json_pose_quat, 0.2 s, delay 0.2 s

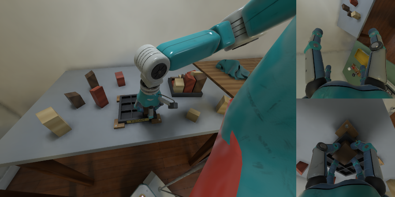R 320 -253 39, 13 -9 -99, 59 81 1, 35, tips 0 -25 122, 25 0 122, 0 24 122, -25 0 122. L 264 403 393, 65 -55 -52, -75 -55 -36, 126, tips 0 73 123, 73 0 123, 0 -73 123, -73 0 123. Base. Head -46 43. Camera 134 -60 352, 51 -52 -68, -72 -70 0
{"right": {"position": [0.320, -0.253, 0.039], "rotation": [0.078, 0.309, 0.947, -0.023], "gripper": 0.035, "thumb": [0.000, -0.025, 0.122], "index": [0.025, 0.000, 0.122], "middle": [0.000, 0.024, 0.122], "ring": [-0.025, 0.000, 0.122]}, "left": {"position": [0.264, 0.403, 0.393], "rotation": [0.063, 0.733, -0.470, 0.487], "gripper": 0.126, "thumb": [0.000, 0.073, 0.123], "index": [0.073, 0.000, 0.123], "middle": [0.000, -0.073, 0.123], "ring": [-0.073, 0.000, 0.123]}, "base": [0.000, 0.000, 0.000], "head": [-0.799, 0.749]}

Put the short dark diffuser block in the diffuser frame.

{"right": {"position": [0.320, -0.253, 0.038], "rotation": [0.077, 0.308, 0.948, -0.021], "gripper": 0.043, "thumb": [0.000, -0.029, 0.122], "index": [0.027, 0.000, 0.122], "middle": [0.000, 0.028, 0.122], "ring": [-0.029, 0.000, 0.122]}, "left": {"position": [0.264, 0.404, 0.393], "rotation": [0.064, 0.734, -0.470, 0.486]}}
